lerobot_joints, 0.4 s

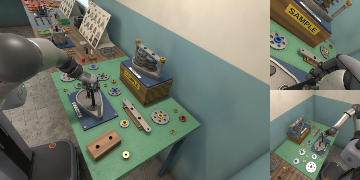R joints 141 26 55 135 80 67 -64, 395 -17 141, 1 0 -100, 98 -19 1, 7, tips 13 28 104, 20 47 105, 5 49 105, -8 36 46. Torso joints 660. Base. Camera 369 -567 636, 30 68 -67, 94 -32 10
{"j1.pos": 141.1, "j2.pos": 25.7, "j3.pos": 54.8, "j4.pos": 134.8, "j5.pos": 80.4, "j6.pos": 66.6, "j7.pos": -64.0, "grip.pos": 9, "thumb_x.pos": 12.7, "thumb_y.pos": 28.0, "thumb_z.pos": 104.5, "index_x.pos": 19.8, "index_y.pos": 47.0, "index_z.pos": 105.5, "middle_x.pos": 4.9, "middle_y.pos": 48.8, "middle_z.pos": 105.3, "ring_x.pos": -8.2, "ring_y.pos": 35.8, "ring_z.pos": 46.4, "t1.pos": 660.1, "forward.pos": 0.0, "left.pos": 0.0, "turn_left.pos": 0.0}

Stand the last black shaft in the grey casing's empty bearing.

{"j1.pos": 140.1, "j2.pos": 25.1, "j3.pos": 54.0, "j4.pos": 134.8, "j5.pos": 78.7, "j6.pos": 66.2, "j7.pos": -62.8, "grip.pos": 0, "thumb_x.pos": 13.1, "thumb_y.pos": 39.2, "thumb_z.pos": 101.2, "index_x.pos": 19.2, "index_y.pos": 42.2, "index_z.pos": 103.4, "middle_x.pos": 4.8, "middle_y.pos": 42.7, "middle_z.pos": 102.4, "ring_x.pos": -8.2, "ring_y.pos": 35.8, "ring_z.pos": 46.4, "t1.pos": 660.1, "forward.pos": 0.0, "left.pos": 0.0, "turn_left.pos": 0.0}
